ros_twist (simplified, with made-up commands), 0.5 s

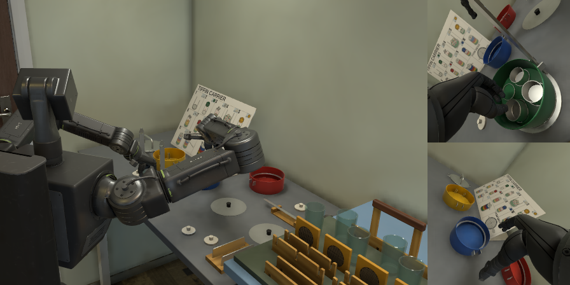R 623 -221 159, 20 4 -98, 96 20 21, 81, tips 13 -11 103, 20 89 104, 5 90 105, -9 33 56, -18 32 50. L 553 2 61, 11 15 -98, -83 56 0, 12, tips 13 -27 105, 20 -51 105, 5 -51 105, -8 -33 54, -18 -32 49. Base. Camera -788 -715 820, 88 30 -38, 33 -94 2

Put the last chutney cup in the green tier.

right_twist: {linear: {x: 0.000, y: 0.000, z: 0.000}, angular: {x: 0.00, y: 0.00, z: 0.00}}
right_gripper: {position: 0.081}
right_thumb: {thumb_x: 0.000, thumb_y: 0.000, thumb_z: 0.000}
right_index: {index_x: 0.000, index_y: 0.000, index_z: 0.000}
right_middle: {middle_x: 0.000, middle_y: 0.000, middle_z: 0.000}
right_ring: {ring_x: 0.000, ring_y: 0.000, ring_z: 0.000}
right_little: {little_x: 0.000, little_y: 0.000, little_z: 0.000}
left_twist: {linear: {x: -0.085, y: 0.117, z: 0.059}, angular: {x: -0.08, y: -0.04, z: 0.10}}
left_gripper: {position: 0.012}
left_thumb: {thumb_x: 0.000, thumb_y: 0.000, thumb_z: 0.000}
left_index: {index_x: 0.000, index_y: 0.000, index_z: 0.000}
left_middle: {middle_x: 0.000, middle_y: 0.000, middle_z: 0.000}
left_ring: {ring_x: 0.000, ring_y: 0.000, ring_z: 0.003}
left_little: {little_x: 0.000, little_y: 0.000, little_z: 0.000}
cmd_vel: {linear: {x: 0.000, y: 0.000}, angular: {z: 0.000}}
